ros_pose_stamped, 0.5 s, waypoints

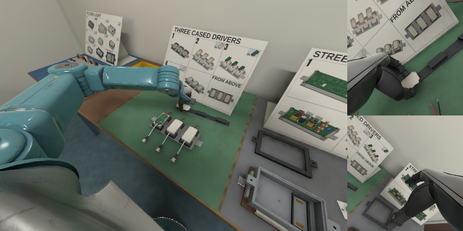R 535 -112 333, 0 0 -100, 100 0 0, 96, tips 15 -12 123, 21 106 124, 4 106 125. L 576 237 19, 4 1 -100, -99 -11 -4, 33, tips 15 -22 124, 22 -70 125, 4 -70 125. Base. Camera 201 44 411, 56 37 -74, 56 -83 0
right_pose: {position: {x: 0.5349, y: -0.1117, z: 0.3330}, orientation: {x: -0.707, y: -0.707, z: 0.000, w: 0.000}}
right_gripper: {position: 0.0960}
right_thumb: {thumb_x: 0.0150, thumb_y: -0.0120, thumb_z: 0.1231}
right_index: {index_x: 0.0212, index_y: 0.1056, index_z: 0.1243}
right_middle: {middle_x: 0.0040, middle_y: 0.1063, middle_z: 0.1253}
left_pose: {position: {x: 0.5756, y: 0.2368, z: 0.0193}, orientation: {x: -0.746, y: 0.666, z: -0.012, w: 0.015}}
left_gripper: {position: 0.0332}
left_thumb: {thumb_x: 0.0153, thumb_y: -0.0222, thumb_z: 0.1245}
left_index: {index_x: 0.0215, index_y: -0.0703, index_z: 0.1253}
left_middle: {middle_x: 0.0039, middle_y: -0.0704, middle_z: 0.1251}
base: {forward: 0.0000, left: 0.0000, turn_left: 0.000}

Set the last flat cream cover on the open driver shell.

left_pose: {position: {x: 0.5681, y: 0.2386, z: 0.0545}, orientation: {x: -0.711, y: 0.703, z: -0.012, w: 0.014}}
left_gripper: {position: 0.0176}
left_thumb: {thumb_x: 0.0153, thumb_y: -0.0267, thumb_z: 0.1236}
left_index: {index_x: 0.0208, index_y: -0.0676, index_z: 0.1244}
left_middle: {middle_x: 0.0039, middle_y: -0.0694, middle_z: 0.1251}
